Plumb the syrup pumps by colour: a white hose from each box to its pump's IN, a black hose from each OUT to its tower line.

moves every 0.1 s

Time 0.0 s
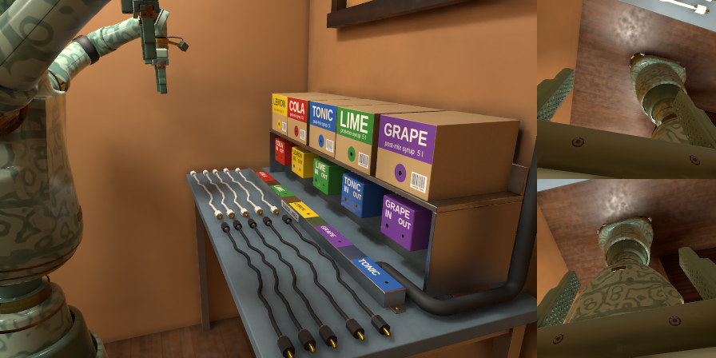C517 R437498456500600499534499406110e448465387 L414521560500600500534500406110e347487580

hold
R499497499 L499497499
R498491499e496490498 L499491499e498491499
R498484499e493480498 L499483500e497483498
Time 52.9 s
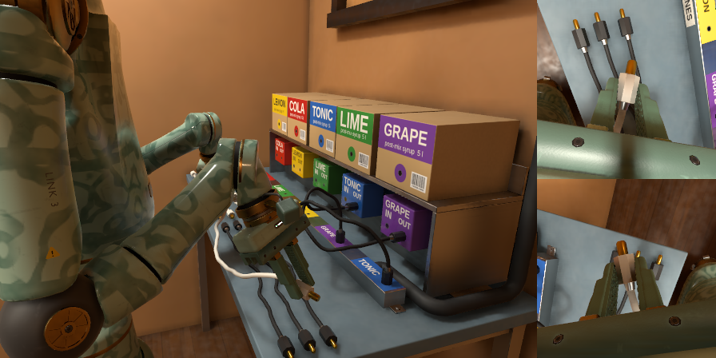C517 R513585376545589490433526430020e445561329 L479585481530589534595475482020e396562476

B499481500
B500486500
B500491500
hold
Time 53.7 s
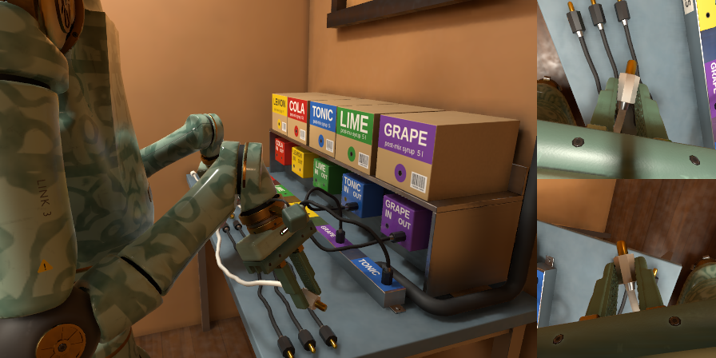C517 R514584371545589490433525430020e447561323 L480585476530589534595475482019e397562469

hold
hold
R501494506501497499500 L505496495499503499500
R504487514503494498500 L512491489498506497500
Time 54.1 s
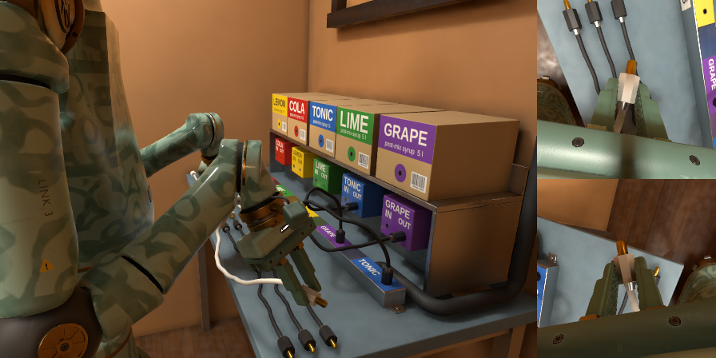C517 R514583372546588492436527428020e447561323 L482583474532589532594473479019e398563469

R507478524506491498500 L521486482497510495500
R510470533507487497500e518500514 L527482476497513493500e518499506
R511466538508485496500e523499515 L531478472496515492500e522498508
R511465538509484496500e524498516 L532477471495516492500
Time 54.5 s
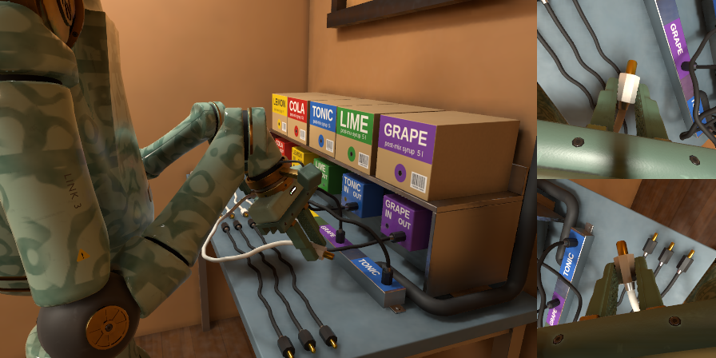C517 R518572384550587508450536422020e455561329 L492577466545587523587464465019e405562471

R511464539509484496500e525496518 L533477470495516491500
R510463539509484496500e527494518 L532477470495516491500
R510463539509484496500 L531477470495516491500
R511464538509484495500 L532477471495516491500
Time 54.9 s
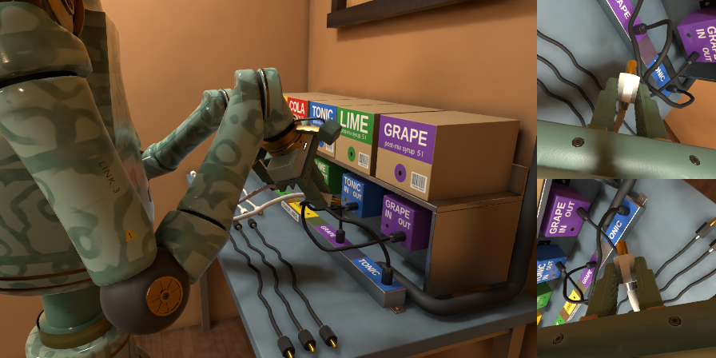C517 R523554404550580534475550417020e466559338 L508565451560580502568450447019e417561473

R512467536509484495500 L534478475496516492500
R515472533508485496500 L537481480496515492500
R522480527507487497500 L542487491496514493500
R528489520506489497500 L547493503496512494500
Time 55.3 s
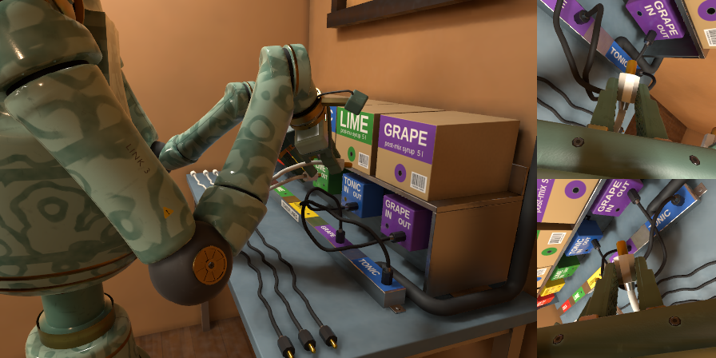C517 R531543417545573552495560420020e477554343 L525559444567573484550440437019e429556477

R531495515506490497500 L550496511496510494500
R533498512506490497500 L551498514497509494500
R533501512506491497500 L549502514497509494500
R530504514505492497500 L544508511497509495500
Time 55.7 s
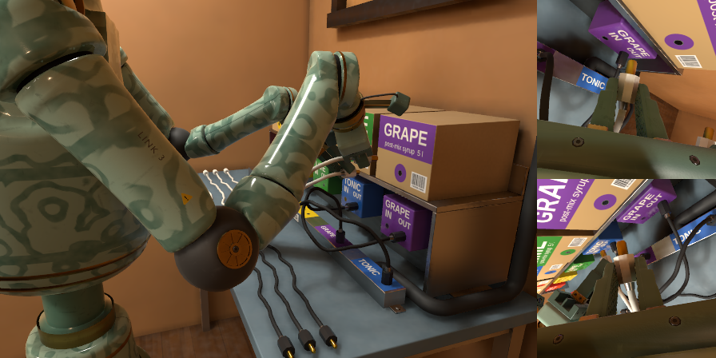C517 R545543423539566564509566426020e485549342 L546559449569566471536434434019e441549482

R524509517504493498500 L532520504498508496500
R519514521504493498500 L521533496498506496500
R514519524503494498500 L511544490498505496500
R511521525503496498500 L506549487499505497500
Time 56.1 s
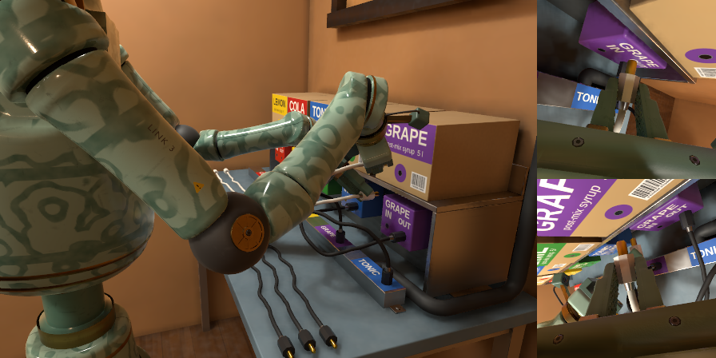C517 R552548432534562570518569430020e488547347 L555571447569562463526431433019e446547479

R510522525502497499500 L504548487499504498500
R509520522502498499500 L503542488499502499500
R507516516501499499500 L502531492500501499500
R504511510 L500519496
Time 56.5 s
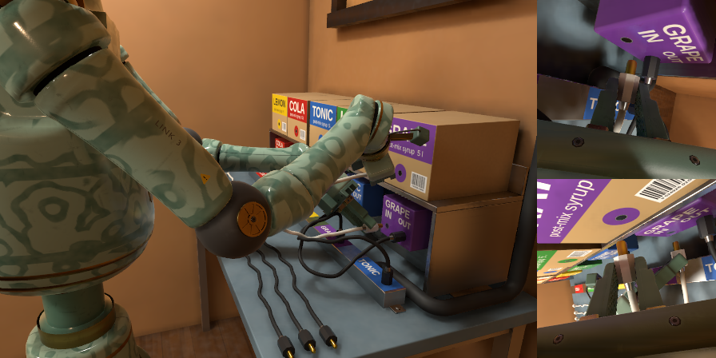C517 R556556442532560573522571433020e488545353 L557590442569560459522429433019e447547474

R501506504 L499509498
R500502501
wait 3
L500499500
hold
L501499500
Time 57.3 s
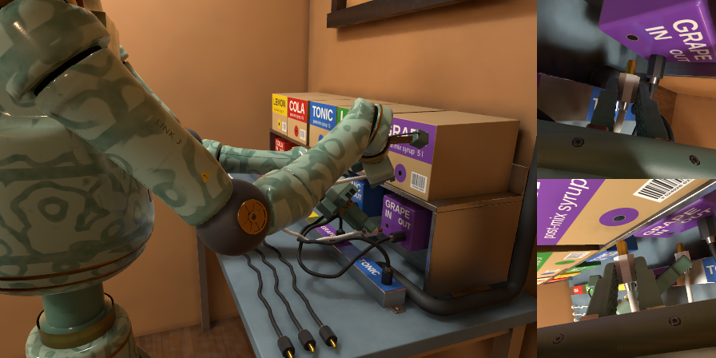C517 R557557443533560573522571433020e488545354 L557591442569560460522430433019e448547473

hold
L500499500
hold
hold
R503498499 L502499503
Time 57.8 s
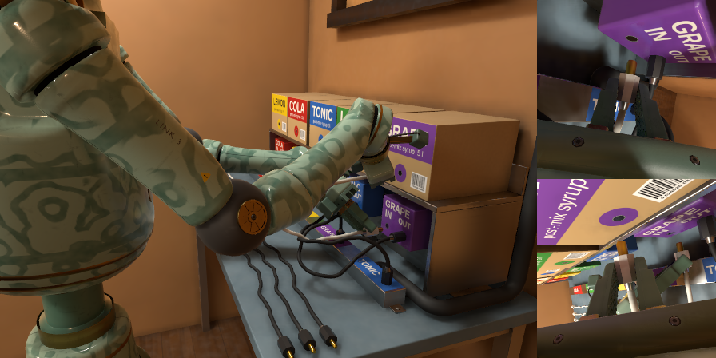C517 R557557443533560573522571433020e488545354 L557591442569560460522430433019e448547473

R507497498 L504498506
R511497498 L507498508
R513498498 L510498510
R513498500 L511499509
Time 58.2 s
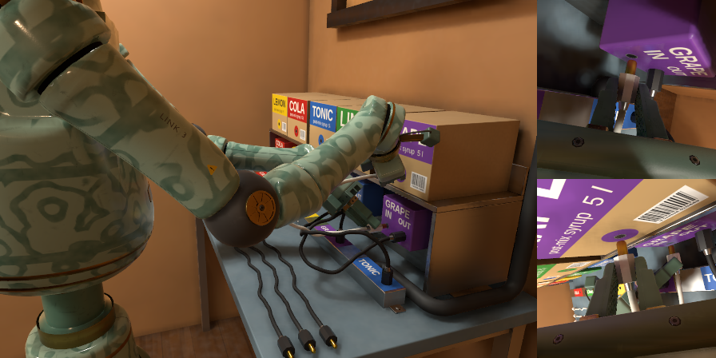C517 R562556442532560573522571433020e491543355 L561590446569560460522430432019e451545473

R511498502 L510500506
R511499503 L510500504500500499500
R512499504 L512499505
R516499505 L515499506500499498500
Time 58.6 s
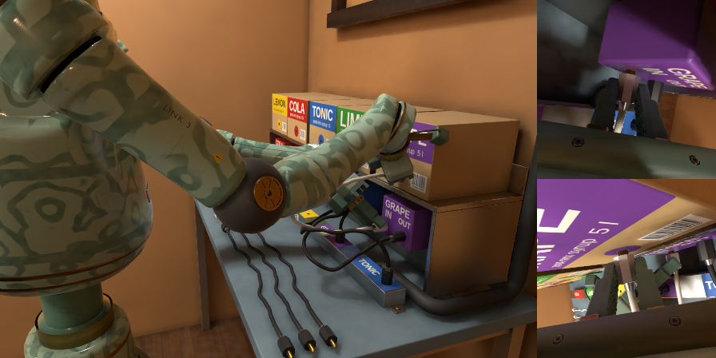C517 R565556443531561573522570432020e494539357 L564590447568561460522430432019e456541472

R517500506501502498500 L517499506
R519500506 L518499506500498497500
R521500507 L518499506
R504504502500500501500 L504504502500500501500 B500500500
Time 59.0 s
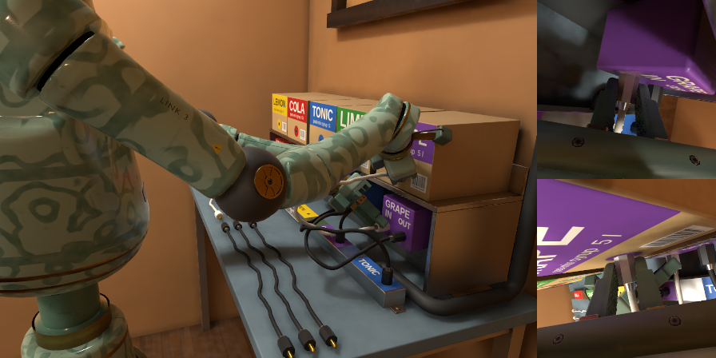C517 R566556443532561573522570432020e495537359 L565591447568561460522430432019e460537470

hold
L504504502
hold
hold
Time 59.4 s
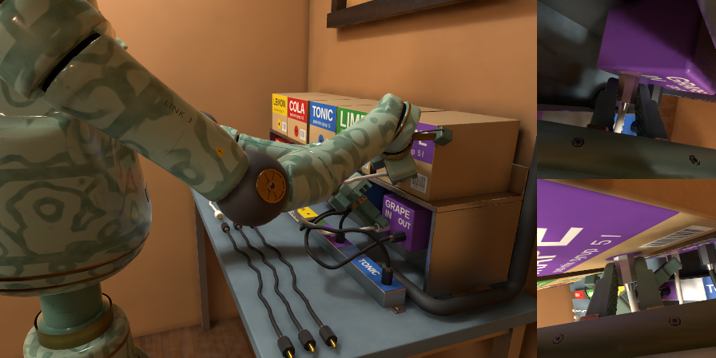C517 R566556443531560573522571433020e495537359 L565591447567562459523431432019e459538471

R504504502499500500511 L505504502500499500511
hold
hold
R500500500 L500500500500500500500
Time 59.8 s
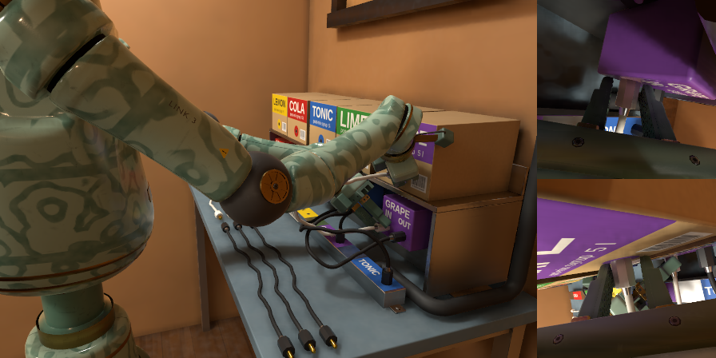C517 R567557444531561573522570432031e495537359 L566591448567562460523431431030e460537470

hold
hold
hold
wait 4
R499496496 L497496503
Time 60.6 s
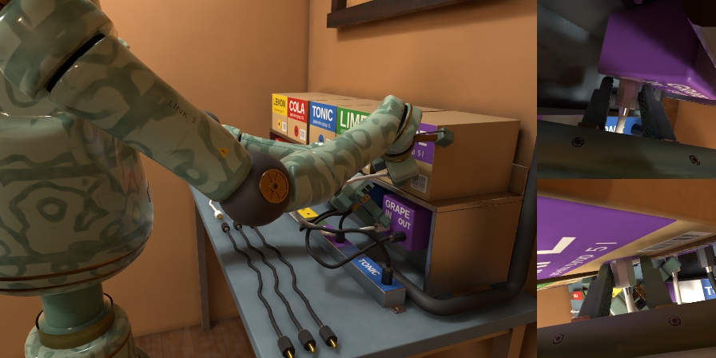C517 R567557444531561573522570432031e495537359 L566591448566563460523431431030e460537470

R497491490 L493490507500499500500
R492485482499503500500 L488478510501497501500
R487480475497505501500 L486465512501495502500
R483480472496507502500 L487455512502493503500
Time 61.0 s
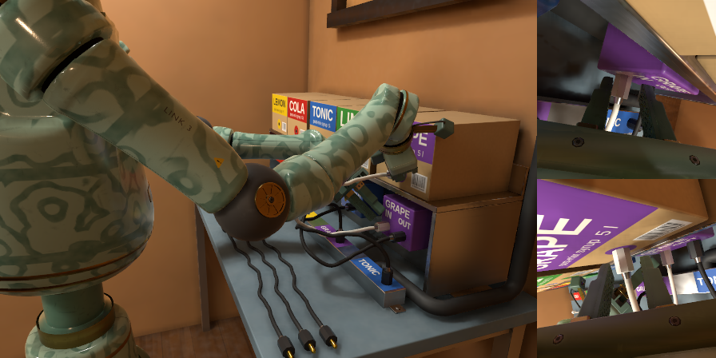C517 R564551436534563570519569430031e494540353 L562582452567565463528433431030e453541477

R481480471495509502500 L488449510503492504500
R480483473494510503500 L487452507503490505500
R478486475493511503500 L483459505503489505500
R474491478492513504500 L473471501504487506500
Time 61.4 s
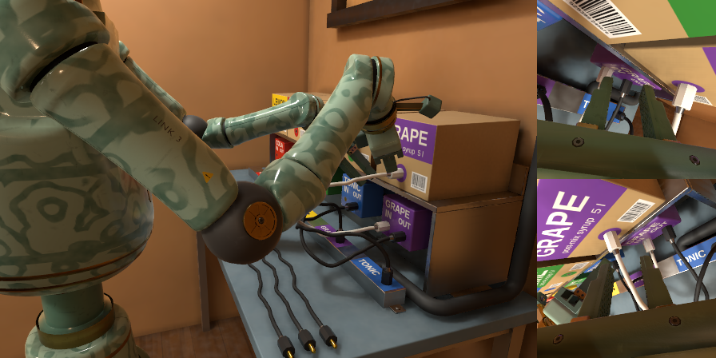C517 R556544425541569559505563423031e491544346 L556563456566571476542438433030e451541483

R471497482492514504500 L463484495505486507500
R469499485491515504500 L456494490506485508500
R467501486490516504500 L453499488506484508500
R467501486490516504500 L452501487505484508500
